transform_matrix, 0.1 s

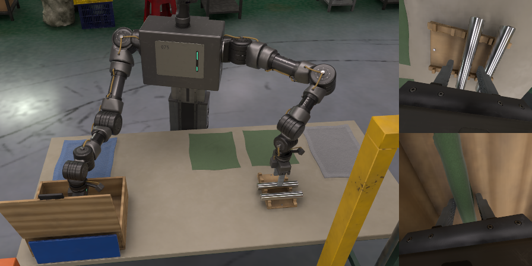R 673 -298 35, 5 1 -100, 97 25 5, 45. L 414 476 78, 0 0 -100, 97 25 0, 51. Base. Camera 1610 293 1259, -77 -10 -63, -15 99 1
right matrix: -0.255 0.966 0.049 0.673 0.967 0.254 0.009 -0.298 -0.004 0.049 -0.999 0.035; gripper: 0.045
left matrix: -0.250 0.968 -0.003 0.414 0.968 0.250 0.000 0.476 0.000 -0.003 -1.000 0.078; gripper: 0.051
base: 0.000 0.000 0.000

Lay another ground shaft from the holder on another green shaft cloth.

right matrix: -0.255 0.966 0.050 0.673 0.967 0.255 0.008 -0.298 -0.005 0.050 -0.999 0.041
left matrix: -0.250 0.968 -0.001 0.414 0.968 0.250 0.000 0.477 0.000 -0.001 -1.000 0.058
